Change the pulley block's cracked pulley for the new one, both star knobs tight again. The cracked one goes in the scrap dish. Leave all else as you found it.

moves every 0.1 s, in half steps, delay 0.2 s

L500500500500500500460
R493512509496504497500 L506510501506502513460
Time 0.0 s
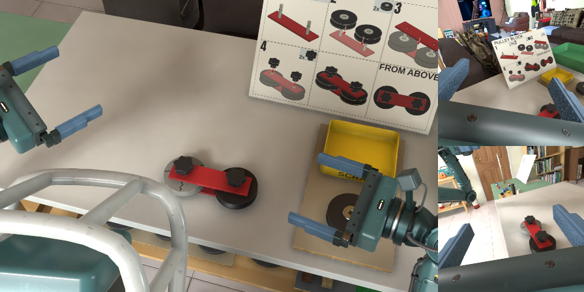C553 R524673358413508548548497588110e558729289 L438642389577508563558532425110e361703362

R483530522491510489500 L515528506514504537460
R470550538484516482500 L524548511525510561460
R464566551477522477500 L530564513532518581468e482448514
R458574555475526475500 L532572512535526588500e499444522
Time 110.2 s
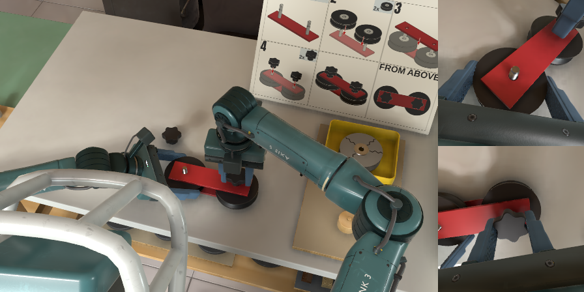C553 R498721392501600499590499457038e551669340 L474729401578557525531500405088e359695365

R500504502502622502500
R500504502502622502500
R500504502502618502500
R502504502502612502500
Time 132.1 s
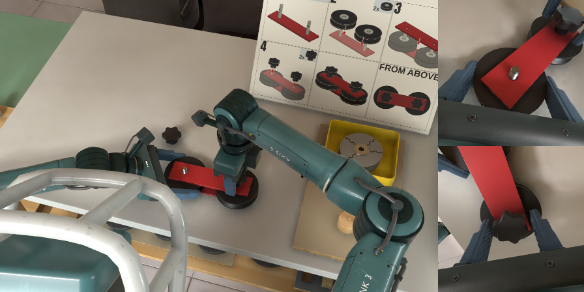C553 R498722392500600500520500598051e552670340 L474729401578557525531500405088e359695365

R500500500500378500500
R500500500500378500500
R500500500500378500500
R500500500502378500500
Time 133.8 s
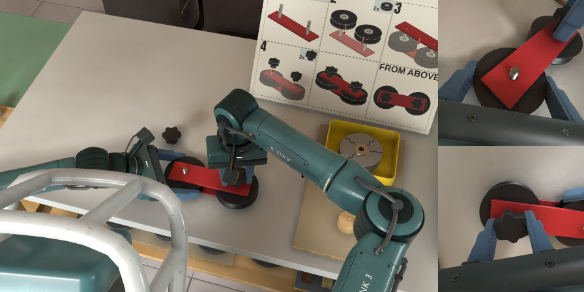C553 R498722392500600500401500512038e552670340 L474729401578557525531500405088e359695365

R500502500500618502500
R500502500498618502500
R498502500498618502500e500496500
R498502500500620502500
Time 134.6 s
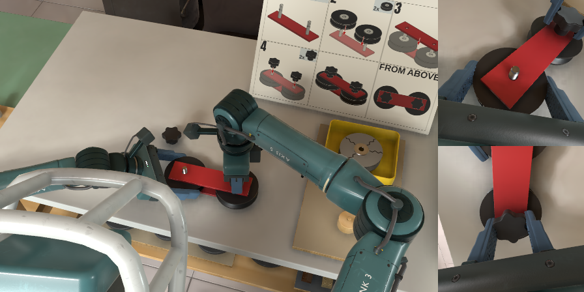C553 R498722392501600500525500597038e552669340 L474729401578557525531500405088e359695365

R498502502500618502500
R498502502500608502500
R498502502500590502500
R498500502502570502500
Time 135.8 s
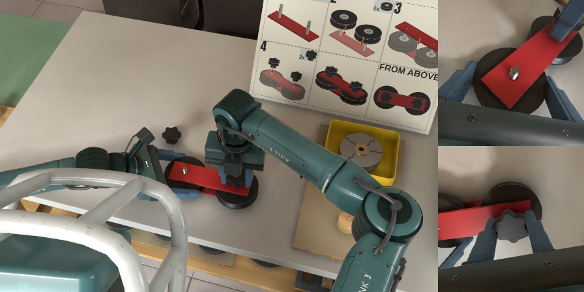C553 R498722392500600500597499476038e552670340 L474729401578557525531500405088e359695365

R500500502500526502500
R500500502500526502500
R500500502500524502500
R500500502500522502500
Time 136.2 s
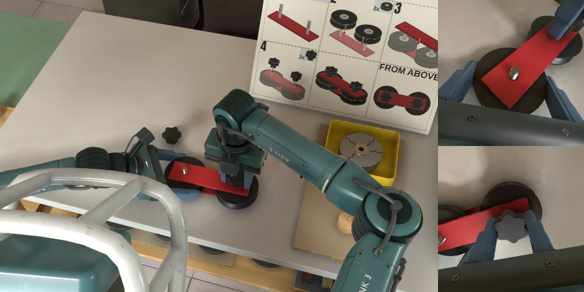C553 R498722392500600499591499459038e552671340 L474729401578557525531500405088e359695365

R500500502502516502500
R500500502502512502500
R500500502500510502500
R500500502500510502500
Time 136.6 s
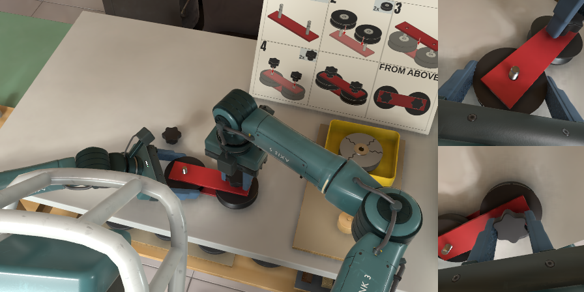C553 R498722392500600500586499448038e552671340 L474729401578557525531500405088e359695365

R500500502500510502500
R500500502500510502500
R500500502500510502500
R500500502500510502500
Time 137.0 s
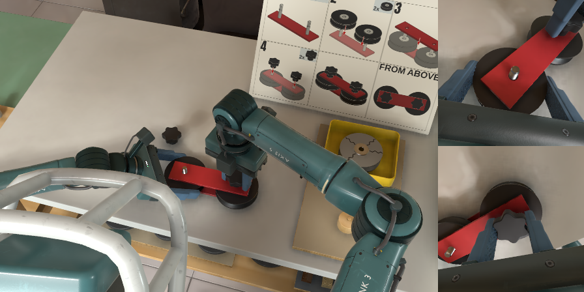C553 R498722392500600499582499443038e552671340 L474729401578557525531500405088e359695365

R500500500500500500500 L500500500
hold
hold
hold
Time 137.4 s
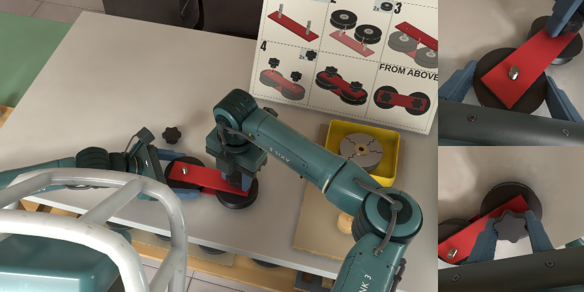C553 R498722392500600499581500441038e552671340 L474729401578557525531500405088e359695365

hold
R500500500500498500520 L500500500500500500518
hold
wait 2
R500498500 L498498500
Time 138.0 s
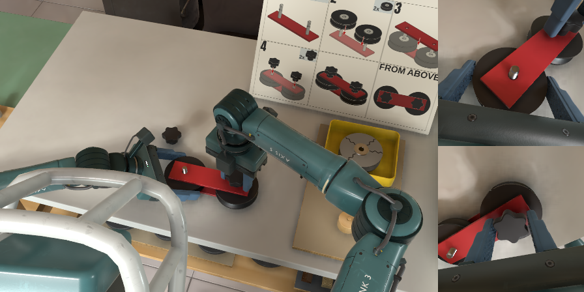C553 R498722392500600499581500442052e552671340 L474729401578557525531500405103e359695365

R500476500502498500500 L488478497
R500452498504492503500 L475456495496498500500
R503452496522466514500 L471450508471478508500
R507470493541438521540 L473460525440456517460
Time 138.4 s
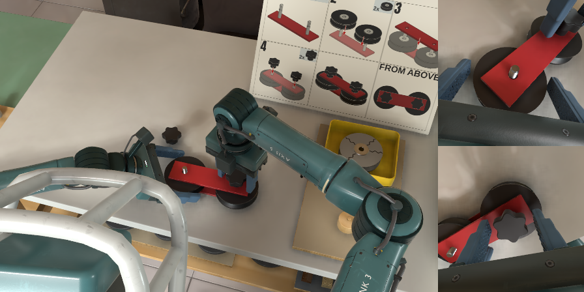C553 R498719392500600500582500443058e552669340 L472727401578557525531500405106e357693364

R511490489555424522540 L482476538424440523460
R511498489561422519540 L487488544423430527460e567470552
R511504489566426512540 L489496544429422531468e577464553
R511504489571430506532 L491496543437418532500
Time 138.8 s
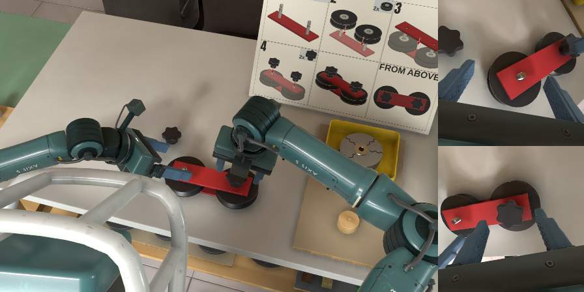C553 R500714390481595526596523486073e569673326 L467720406562576520561470427087e365687372

R510504487576434499500 L489494544444412535500
R510506487576440495500 L487494546452410538500
R509518489562456495500 L488494548460406539500
R505530493544472495500 L488496548469408540500
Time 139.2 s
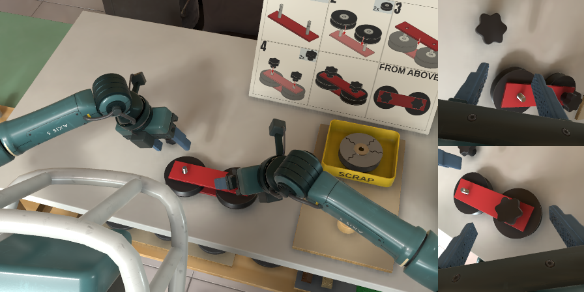C553 R502714388458572555587517545109e582682306 L465718415532594510595469491059e382680381

R502524496522486497500 L490508548480430533500
R502510498508496499500 L494520547490456521500
L496520533497480510500
hold
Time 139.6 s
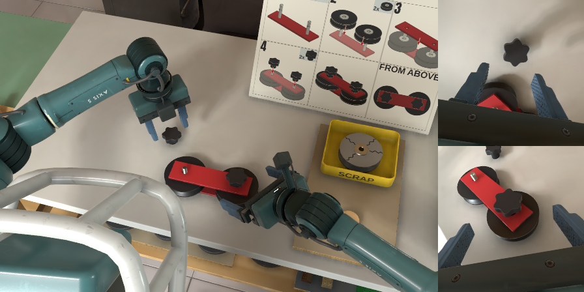C553 R503719386448558563578500563110e584686298 L463719425503600500588497548059e400675384

hold
L500500502502500500500
hold
R498504502500500500496 L500502500500500500496
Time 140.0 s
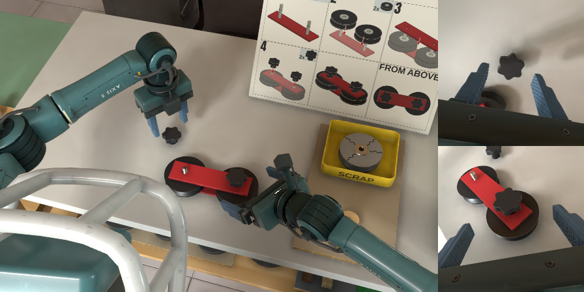C553 R503719386449557564578500563110e584686298 L463720428500600500585500553059e402674384

R486524518 L502522498
R472548534500502500500e476528539 L502544496500498500500
R466554538 L502554498
R472542534 L500546500
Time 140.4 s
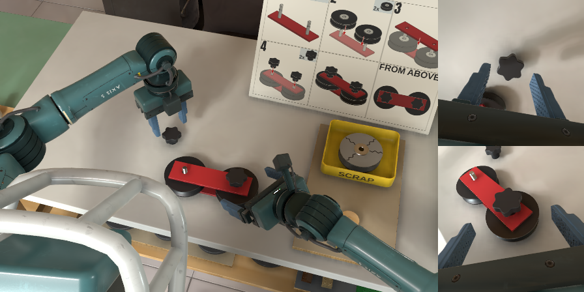C553 R501722389449557564578500563106e581689302 L463723428500600500585500553055e402676384

R484524518 L502528500
R495510507
hold
R500498500500500500475 L498498500500500500476
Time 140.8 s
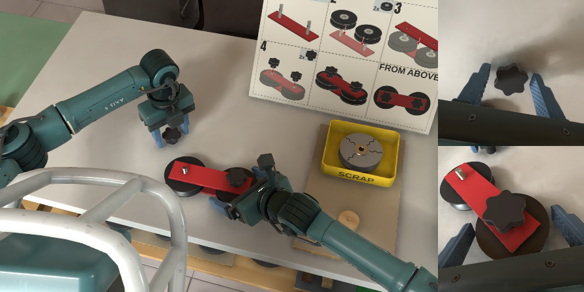C553 R496730394449558564578500562106e578693307 L463731428500600500584500554055e402679384

L498500500
hold
R500500500
hold
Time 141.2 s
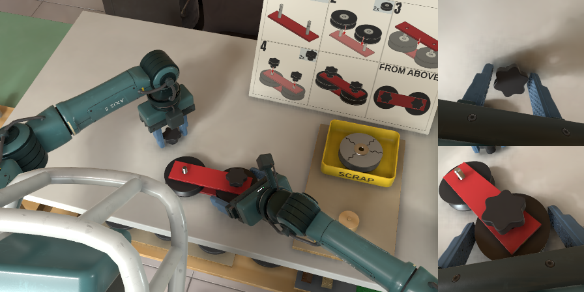C553 R496729394449557564578500562090e578693307 L463731428500600500584500554040e402679384

hold
L500500500500500500492
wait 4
L500480500
L502456498
L503432494500496500500
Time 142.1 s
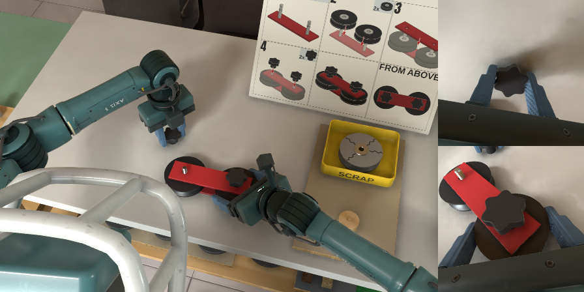C553 R496729394449557564578500562089e578693307 L463730428500600500584500554038e402679384

L504426485500488500500
L513442456500466500500
L523466425498444500500
L529490406498430500500
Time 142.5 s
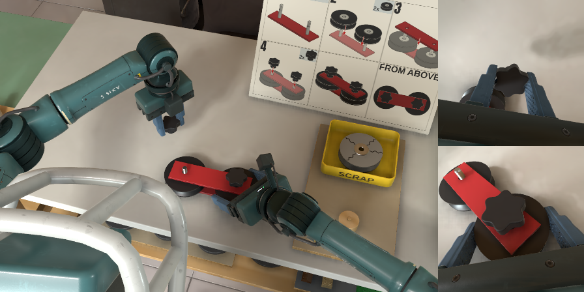C553 R496729394449557564578500562089e578693307 L464716424500600501578499563038e401673384

L531500406498426498500
L528506414498434498500
L522504433498448500500
L512504462498470500500
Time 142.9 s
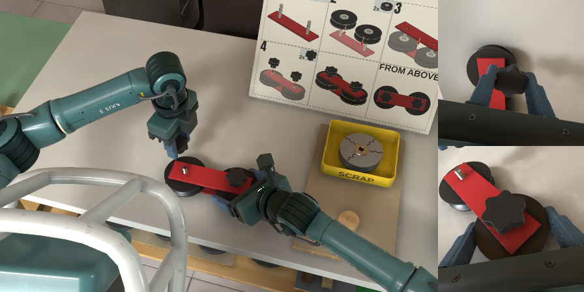C553 R496729394449557564578500562089e578693307 L470715405500600501539499592038e399676384

hold
L500500498
hold
L500500500
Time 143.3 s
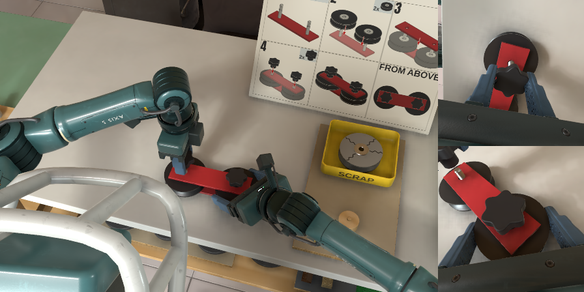C553 R496729394449557564578500562089e578693307 L472716400500600500526500596038e400677384

L498506502
L496512502
L496514500
L498514500
L500514500
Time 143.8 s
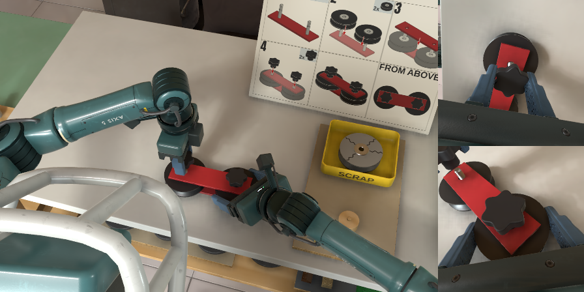C553 R496729394449557564578500562089e578693307 L471717400500600500526500596038e399678384

L500514500
L500510500
L500508500
hold
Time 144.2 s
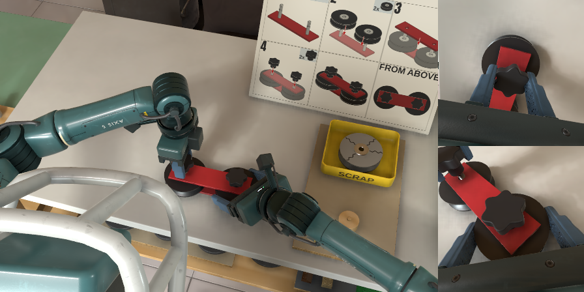C553 R496729394449557564578500562089e578693307 L471720400500600500527500596038e399679384

hold
L500502500500546500500
L500502500500594500500
L500502500502616500500
